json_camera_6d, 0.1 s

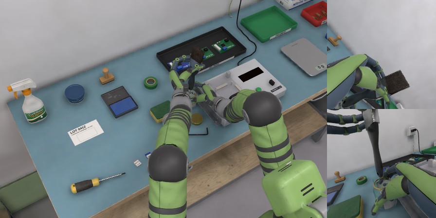R 99 -39 1561, -74 22 64, 9 -91 41, 65, tips 15 3 146, 24 82 144, 6 84 145. L 119 -177 1410, 63 -61 48, 78 49 -40, 49, tips 14 -7 146, 23 -70 144, 6 -72 144. Camera 1248, 3 -61 -79
{"right": {"position": [0.099, -0.039, 1.561], "rotation": [-0.668, -0.362, -0.650, 0.090, -0.906, 0.413], "gripper": 0.065, "thumb": [0.015, 0.003, 0.146], "index": [0.024, 0.082, 0.144], "middle": [0.006, 0.084, 0.145]}, "left": {"position": [0.119, -0.177, 1.410], "rotation": [-0.008, -0.624, -0.781, 0.775, 0.490, -0.399], "gripper": 0.049, "thumb": [0.014, -0.007, 0.146], "index": [0.023, -0.070, 0.144], "middle": [0.006, -0.072, 0.144]}}

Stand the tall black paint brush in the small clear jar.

{"right": {"position": [0.099, -0.039, 1.561], "rotation": [-0.668, -0.365, -0.649, 0.091, -0.905, 0.416], "gripper": 0.050, "thumb": [0.016, 0.022, 0.148], "index": [0.022, 0.063, 0.141], "middle": [0.005, 0.071, 0.142]}, "left": {"position": [0.121, -0.156, 1.444], "rotation": [0.016, -0.654, -0.756, 0.776, 0.485, -0.403], "gripper": 0.034, "thumb": [0.017, -0.033, 0.148], "index": [0.021, -0.053, 0.139], "middle": [0.005, -0.062, 0.141]}}
